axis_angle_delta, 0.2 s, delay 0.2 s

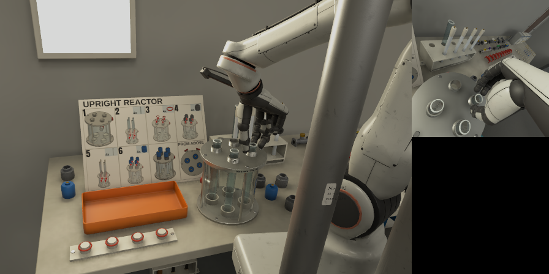R 433 86 225, 0 0 -100, 63 -78 0, 35, tips 21 39 177, 34 94 178, 10 98 179, -14 58 90, -30 56 81. Base. Camera -405 374 642, 89 -16 -42, -15 -99 7

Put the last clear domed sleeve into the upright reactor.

position: 5.2 -0.6 3.4; rotation: 0.44 -0.30 -0.85 0.3; gripper: 3.8; thumb: 0.0 -0.2 0.1; index: 0.0 0.2 0.0; middle: -0.1 -0.1 -0.1; ring: 0.0 -0.1 0.3; little: 0.0 0.0 0.3
base: 0.0 0.0 0.0
